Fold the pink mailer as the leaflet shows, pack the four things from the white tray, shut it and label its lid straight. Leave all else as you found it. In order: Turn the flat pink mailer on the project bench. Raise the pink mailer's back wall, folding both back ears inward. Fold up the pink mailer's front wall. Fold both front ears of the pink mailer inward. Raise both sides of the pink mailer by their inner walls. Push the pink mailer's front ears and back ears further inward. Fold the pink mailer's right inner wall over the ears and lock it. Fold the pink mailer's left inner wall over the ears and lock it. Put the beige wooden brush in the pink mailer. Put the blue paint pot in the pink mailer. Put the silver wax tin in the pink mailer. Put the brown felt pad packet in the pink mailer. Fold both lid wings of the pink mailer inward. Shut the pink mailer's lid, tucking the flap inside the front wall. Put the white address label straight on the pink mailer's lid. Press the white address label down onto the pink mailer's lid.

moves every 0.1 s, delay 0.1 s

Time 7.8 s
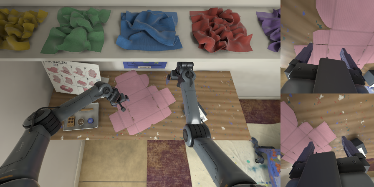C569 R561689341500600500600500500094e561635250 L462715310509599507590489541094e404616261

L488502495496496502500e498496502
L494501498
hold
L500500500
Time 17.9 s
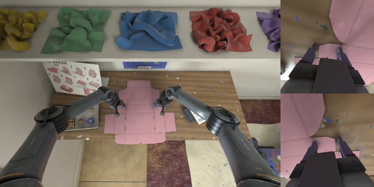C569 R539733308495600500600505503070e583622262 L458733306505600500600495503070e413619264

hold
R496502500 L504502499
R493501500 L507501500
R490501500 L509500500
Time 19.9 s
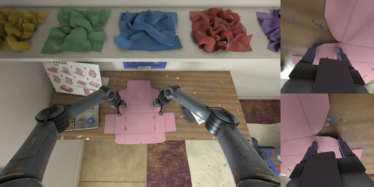C569 R535729308495600500600505503070e584621263 L462729306505600500600495503070e412617265

R486480500 L514481501
R483484499 L517483501
R482486500499500502500 L519486500499500498500
R478487500496500510500 L522488500496501490500
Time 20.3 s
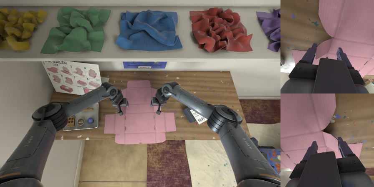C569 R529721308495600500600505503070e583619264 L468721306505600500600495503070e413615266

R477489500492499517500 L523490500493501482500
R484497499491498518500 L515497501492502481500
R492505500491498515500 L507505500492503484500
R498511499491497511500 L503510500492503488500
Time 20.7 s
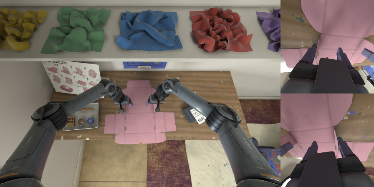C569 R521718308473595488596528503070e581619265 L475718306528595490596472503070e413616266

R500511500492497508460 L501511500492503492460
R504510501495498504460 L496509500495502496460
R510509501498500501460 L490509500498500499460
R513508500500500500460 L486509499
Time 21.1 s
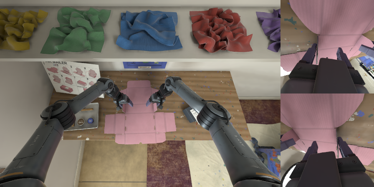C569 R522722308464591478593537503065e573618267 L475722306537591480593463502070e419617267

R513508500500500500462 L487508500500500500460
R513508501 L487508500501500500466
R512508501500500500470 L488508500501500500468
R508505501 L492505500500500500500
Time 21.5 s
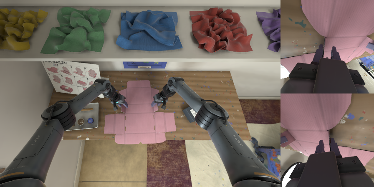C569 R528725308464591478593537502018e571619268 L469725306537591480593462503030e419618266

hold
hold
hold
hold
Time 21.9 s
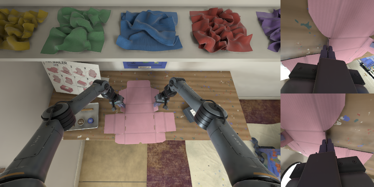C569 R529726308464590478592538503006e571618268 L467727306537591480593463503006e419618266

hold
hold
R501501498504500504506 L501499499504501496506
R503500497508500509500 L500498498509501491500
R503499495513499514500 L499497495513502485500e455504475
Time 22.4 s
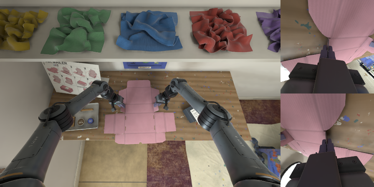C569 R530726308459590481591542505006e575619266 L467726307540590484591459501006e416618265

R503498494516498518500 L498496495517503482500e454504470
R503497493517497520500 L498495494519505481500
R504497493517495520500 L498495494518507481500
R503497493517492519500 L498496495518510482500
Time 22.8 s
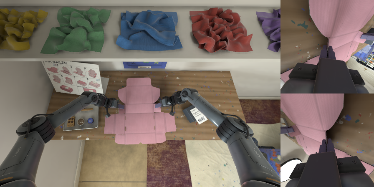C569 R532724306434575499573564523007e597625251 L466724304566575503574436481007e396621251

R503497492517488517500 L497497494518513483500
R502498491517485515500 L498498493517516485500
R502499490517483513506 L498499492517518488506
R503501490515479508500 L499500492515522493500
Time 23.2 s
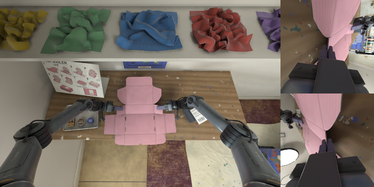C569 R534723302417556502549570551007e598626249 L465723301583556504550430450007e396623248

R503502490514476502500 L498503491514525499500
R504502492514476497500 L497503493514525503500
R506505491514477494500 L497504493514524506500
R506506491516480493500 L496505493516522508500
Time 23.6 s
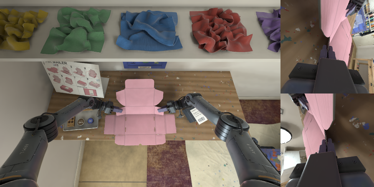C569 R536724298420558485526557578008e591622258 L464724297581557487527443422007e403620257

R506505493518482492500e520487501 L495505495518519508500
R506505492520484491500e527487496 L495506494520517509500
R506506493522487491500e529489490 L494506494522514510500
R506507493524489491500 L495506494524511510500
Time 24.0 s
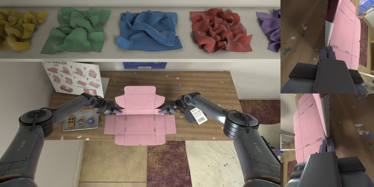C569 R537725296430570486509529595008e601617256 L463725295570570486509471405008e398614259

R506507494525491491500 L495507495525509509500
R506507494525493492500 L495506496525508507500e479493489
R505507495526493494500 L495506497526507506500e482496488
R505506496526493495500 L496506498526506505500e484500486
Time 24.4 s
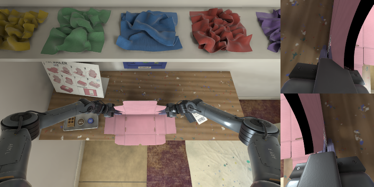C569 R538726294437577505497491600008e612615249 L462726294563577504496509401008e389610255

R505506497526493496500 L496506498527506504500e487504485
R504507497527495496500 L496507499527505503500
R504507498528496497500 L497507499527504503500
R504506497528497498500 L497506498528503502500
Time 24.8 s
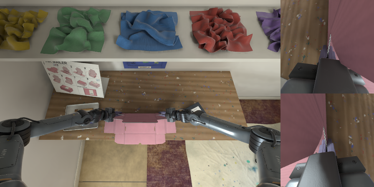C569 R538726292438573530487453587007e618616241 L462726292561573529486547413007e384612248

R504505498526498497500 L497505498527502502500
R504505498521499497500 L497505498521501502500
R504504499516499498500 L497504499515501502500
R504503500509500498500 L497503500508501502500
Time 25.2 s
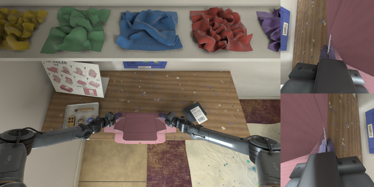C569 R538727291439563549484430570007e617620234 L462727291561562548483570431007e384618242

R504502501 L497502501503500501500
hold
hold
R504501502493501500500 L496501502493499500500
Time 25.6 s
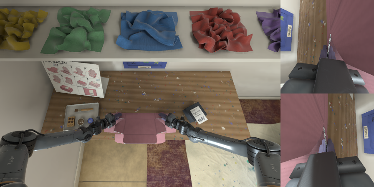C569 R538727291439560551483427566007e617622233 L462727291561560551482574435007e385620240

R504501503485502501500 L496501503485498499500
R503500505478503502500 L496501505477497499500
R503500505472504502500e500485524 L497501505471496499500e500482521
R503501506468504501500 L497501506469495499500e506484525
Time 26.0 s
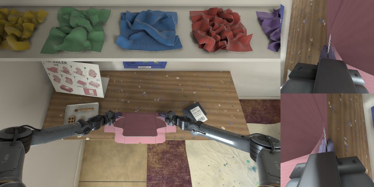C569 R538726292438571534488449585007e618617239 L462726292562571533487551415007e383613246

R503501505468505501500 L497501505468494499500
R503503501472512502500 L497503501472488498500
R503504497477519502500 L497504497477481499500
R503504493481524500500 L497504493481476500500
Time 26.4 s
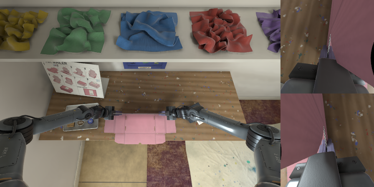C569 R538726293438578513505487599007e615616245 L462726293561578513504513401007e386611251

R502503492483527498500 L498503491483473502500
R501502491484529497500 L499502490484471504500
R500501490486529496500 L500501490486471504500e495503491
R499501489489530494500 L502501491489470505500e497504491
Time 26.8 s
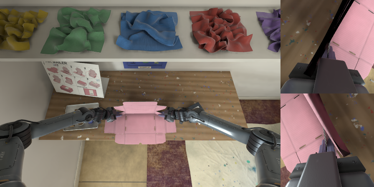C569 R537726290447583519545508589007e617618240 L463726290553583519544492411007e383613247

R497501490492530493500 L503501491492469507500e499507491
R496501490493530493500 L505501490493469508500
R494501490493531493500e491512494 L506500491493469507500
R493501491493531493500e486514497 L508500492494469507500
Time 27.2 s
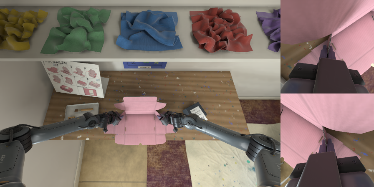C569 R535725287464589529576510564007e617620236 L465725287535589529576491436007e383615244

R491502493494531493500e482518496 L509501493495469507500
R490502493496532493500e477522495 L510502494496469507500
R489503494496532493500e472524494 L511502495496469507500
R489503496496531494500 L512503496497469506500
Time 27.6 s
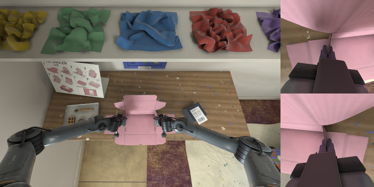C569 R530724284492594534599503515007e607630233 L469725284508594534599498485007e393626242

R489504497496530494500 L513503498497471505500
R491504498497525496500 L511503498497476504500
R494503499497516498500 L507503499497485503500
R502501501494498500500 L500500501494502499500
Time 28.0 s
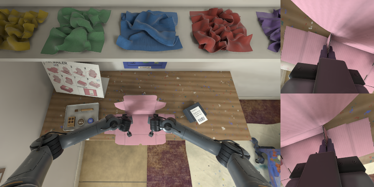C569 R526725284509595531598497482007e596638230 L473725284491594532598504518007e403634238

R508499503491482504500 L494498502491518496500e489493504
R511497505491476507500e513493502 L490497505490525493500e482485510
R512497507491475509500 L490496507490526491500
R511497509491476511500 L490496508490525490500
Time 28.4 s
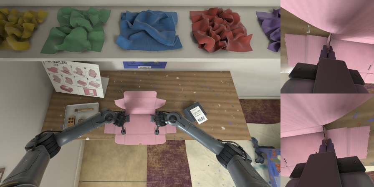C569 R530724286492598518599505514007e598637229 L470724286508598518599495486007e398630239

R510497508491478511500 L491497508491522489500
R507498506494487507500 L494498505495512493500
R503499503498497503500 L498499502498503497500
hold
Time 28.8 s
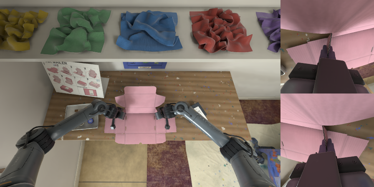C569 R532723288479598507593517534007e600634233 L467723288520598506592483466007e396627243

hold
L499500501
hold
R501500500500501501523 L499500500500499499523
hold
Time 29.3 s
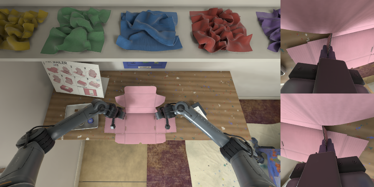C569 R533723288479598507593517533007e600634233 L467723288521598506592483466007e396627243

hold
hold
hold
hold
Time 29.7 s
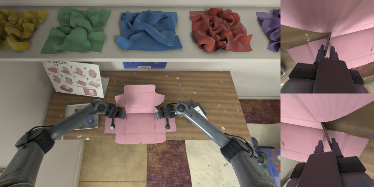C569 R533723288479597507593518533030e601634233 L467723288521598507592482466030e395627242

hold
hold
R501490499500500500515 L499495500500500500515
R505472498 L497486499
R504464490502503498510 L497476498
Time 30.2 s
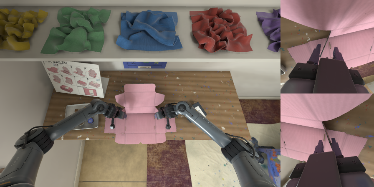C569 R534717287479597507593518533031e603633233 L466720288521597507593482467045e394626242

R496469476504509495500 L498470497
R487481461506515494500 L501473494499496503535
R481492453507518493500e497511474 L507481491497491506500e509500511
R481500452507516492500e495511478 L514488491496488507500
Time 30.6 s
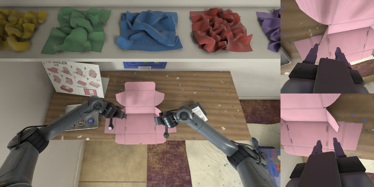C569 R531708275488598517598509518040e606633226 L467709286518598507594485471066e392624242

R481506456507513494500e501503489 L516493492496487508500
R484510458506510496500 L517496492496487508500e530505519
R489514461505505498500e507488524 L517500493496489507500e528501521
R490517466504501500500e501486536 L514502496496490506500e526499519
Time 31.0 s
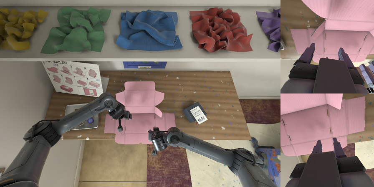C569 R522712254500596528600500500040e606634226 L474707282505600503600495492080e404626252

R490519466504500500500e490489542 L513505497497492505500e524498517
R490521462504500500500e475494543 L513511500499496503500e519496515
R490522460504500500500 L513517503e515494514
R491521463503500500500 L511517504e513497509
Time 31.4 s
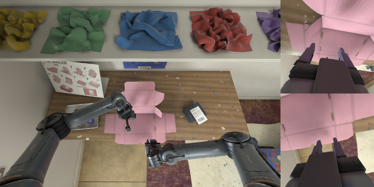C569 R518720239501594535600500499040e596631244 L480711282500600500600500499080e413624258

R493518468502500500500 L509514504e511501503
R496511479501499500500 L506509502
hold
R500500499500500500500
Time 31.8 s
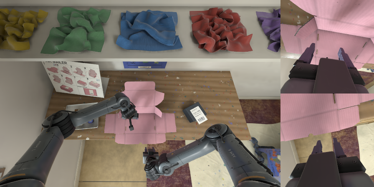C569 R516726230500593538600500500040e586632248 L483716283500600500600500499080e416625259

R500500499
hold
hold
R501510503500499500500 L500514501500499500500
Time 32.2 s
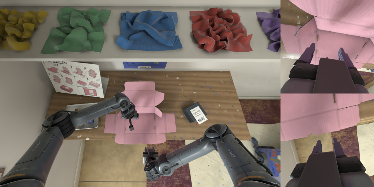C569 R516726230500593538600500500040e586633248 L483715283500600500600500499080e416625259

R502520505 L500528500
R502523505500499500500 L500533499500499500500
R501522506 L500532500
R500519506 L499528501
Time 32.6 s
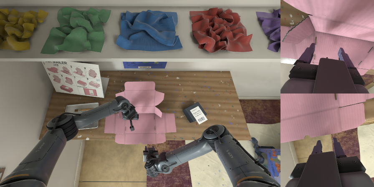C569 R517735232500593538600500501040e584634246 L483729283500600500600500501080e420628257

R500514505 L500522500
R500507507 L500512500
R501501511 L500510500
R502492508
